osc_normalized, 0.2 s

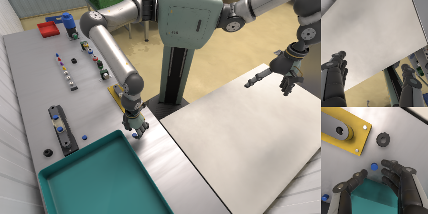R 604 -199 50, 0 -1 -100, 35 94 -1, 32, tips 0 -26 145, 23 24 147, 0 24 147, -23 24 147. L 477 337 315, 0 0 -100, 0 -100 0, 126, tips 0 76 145, 23 -74 147, 0 -74 147, -23 -74 147. Base. Camera 984 -79 765, -60 -1 -80, -9 99 6

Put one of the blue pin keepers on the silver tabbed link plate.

[0.000, 0.004, -0.004, 0.000, 0.000, 0.000, 0.49, 0.000, 0.000, 0.000, 0.000, 0.000, 0.000, 0.000, 0.000, 0.000, 0.000, 0.000, 0.000, 0.000, 0.000, 0.000, 0.000, 0.000, 0.000, -1.00, 0.000, 0.000, 0.000, 0.000, 0.000, 0.000, 0.000, 0.000, 0.000, 0.000, 0.000, 0.000, 0.000, 0.000, 0.000]
